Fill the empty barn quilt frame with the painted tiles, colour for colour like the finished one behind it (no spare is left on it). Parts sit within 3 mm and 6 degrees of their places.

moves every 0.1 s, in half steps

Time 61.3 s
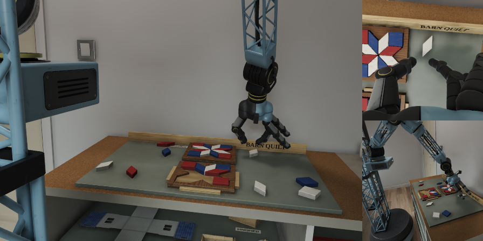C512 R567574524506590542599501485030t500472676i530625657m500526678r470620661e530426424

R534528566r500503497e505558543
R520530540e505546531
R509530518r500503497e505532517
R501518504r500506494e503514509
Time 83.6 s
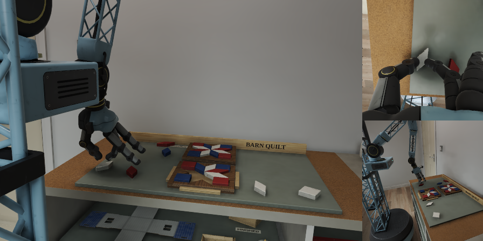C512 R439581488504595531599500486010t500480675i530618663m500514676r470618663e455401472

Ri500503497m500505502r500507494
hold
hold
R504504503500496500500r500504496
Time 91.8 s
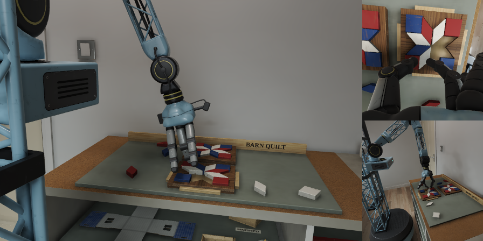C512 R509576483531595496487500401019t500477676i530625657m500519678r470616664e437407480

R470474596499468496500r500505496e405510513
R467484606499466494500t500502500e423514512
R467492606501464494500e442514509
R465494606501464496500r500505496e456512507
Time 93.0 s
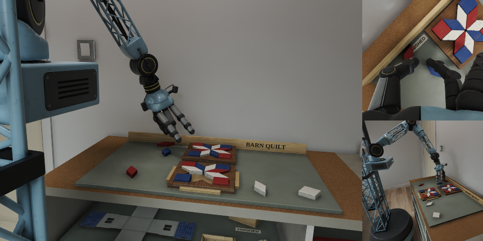C512 R488574546532592522557499418016t500479676i530625657m500519678r470625657e413418487

R480532562502478498500
R491534533504488501500
R498526512
R502514502502498500500
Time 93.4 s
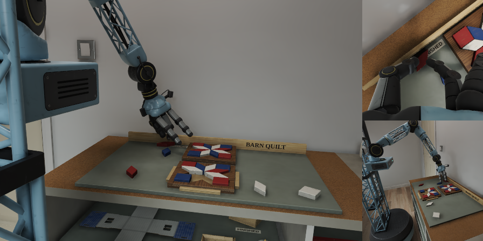C512 R485581555531592526565500424016t500479676i530625657m500519678r470625657e417423490

hold
hold
hold
hold
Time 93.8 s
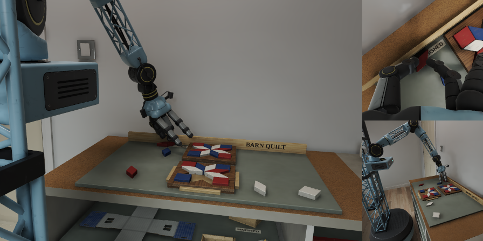C512 R485581555531591527566500425016t500479676i530625657m500519678r470625657e419423490

hold
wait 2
R500508500500504500500
R500514498
R500518498500504500500
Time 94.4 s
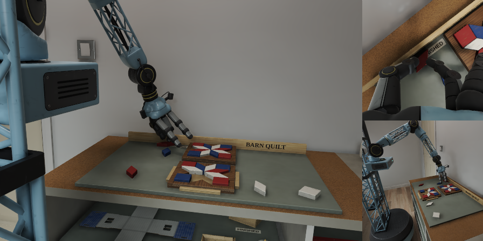C512 R485583555531591526564500423016t500479676i530625657m500519678r470625657e418425490

R502512500
R500506500
hold
hold
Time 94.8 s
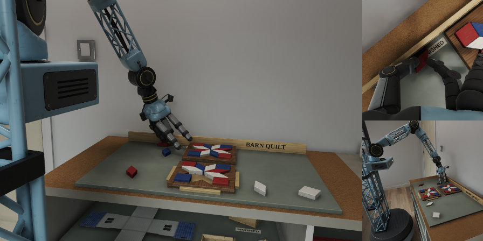C512 R485584555531591526564500423016t500479676i530625657m500519678r470625657e418426491

R500500500
Rt500503500m500498500
Rt500506500m500495500
Rm500495500
Rt500506500m500494500
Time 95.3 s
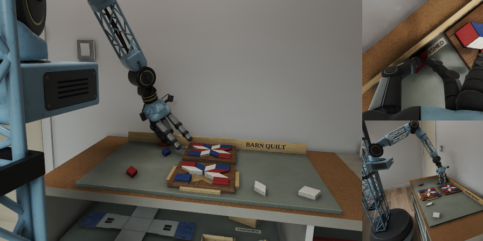C512 R485584555531591526564500423008t500484676i530625657m500515679r470625657e418426491

Rt500506500m500499500
Rt500502499m500497499
Rt500503498i500498502m500495497r500496504
Ri500496504r500494505
Ri500495504m500494498r500493506
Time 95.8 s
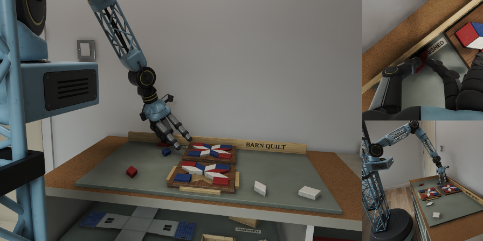C512 R485584555531591526564500423008t500484676i530622659m500516678r470621660e418426491

Ri500496504
Ri500497503r500495504
R500496498i500495503r500495504
R501476492i500497502
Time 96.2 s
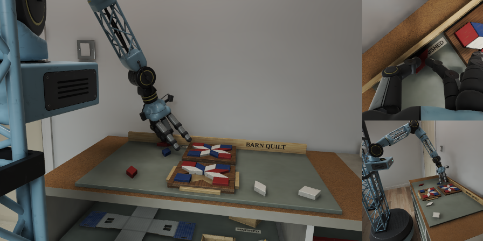C512 R485584555531591526564500423008t500484676i530616665m500516679r470615665e418426491

R505454483i500499500
R514448452
R523456421500502500500
R530468400500504500500
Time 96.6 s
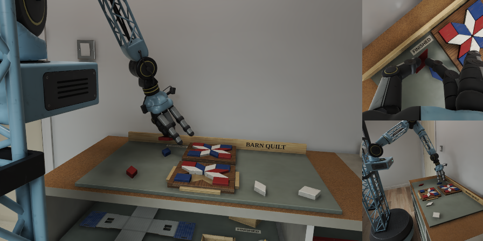C512 R489574544532591526563500422008t500484676i530612668m500515679r470613666e423414485

R531476396
R529484395498504502500
R529490395
R527492393500504502500e600458447
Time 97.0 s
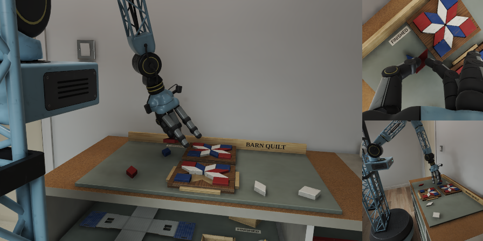C512 R494571522532591525561500421008t500484676i530612668m500515679r470613666e444401474

R529494393e596466445
R529496393500504502500e590472444
R529498393e586478443
R529498395498502500500e584482445
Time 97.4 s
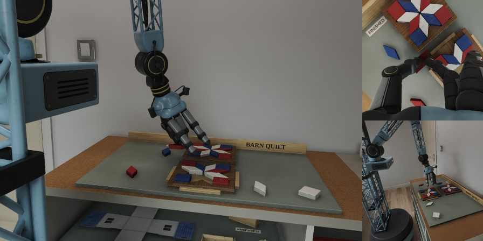C512 R500570503532591525560500420008t500484676i530612668m500515679r470613666e464395463

R529502393498502500500e582488446
R529506395500504500500e580494446
R527510397500504502500e575500447
R523516407e570508457
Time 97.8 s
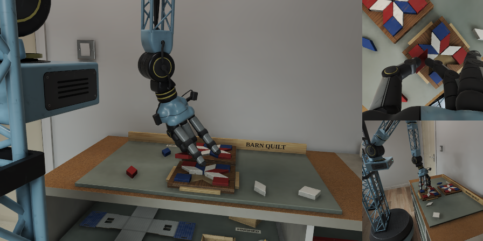C512 R507571479533591524558500419008t500484676i530612668m500515679r470613666e480393452

R521522422e564518468
R514528452500502500500e551526486
R508530477
R501520492
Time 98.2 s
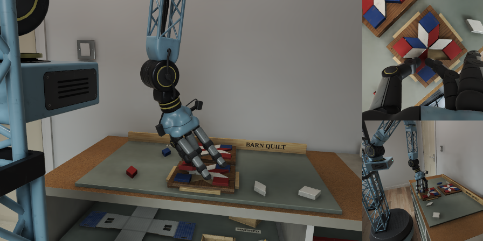C512 R509577471533591524557500418008t500484676i530612668m500515679r470613666e491398448

hold
hold
hold
hold
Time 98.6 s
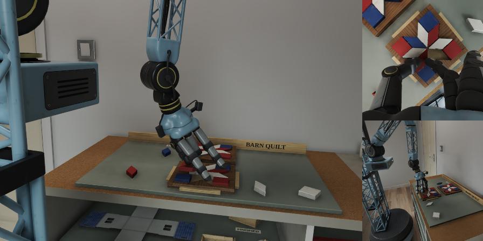C512 R509577470533591523557500418008t500484676i530612668m500515679r470613666e492399448

hold
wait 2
R500508500
R500514498500502500500
R500518498
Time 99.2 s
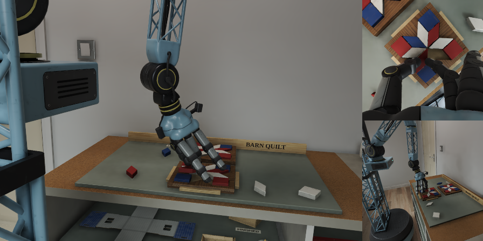C512 R509579470533591523557500418008t500484676i530612668m500515679r470613666e492400449

R502518500
R500518500
R498514500
hold
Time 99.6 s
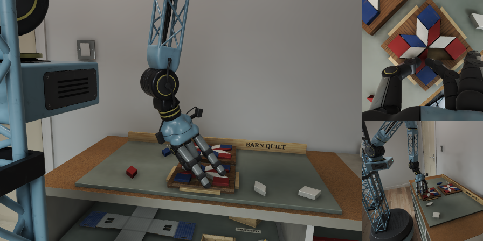C512 R509582470533591523557500418008t500484676i530612668m500515679r470613666e495404451

hold
hold
hold
Rt500502499i500507495m500495498r500501499
R500500500t500499499i500508494m500499498r500505496
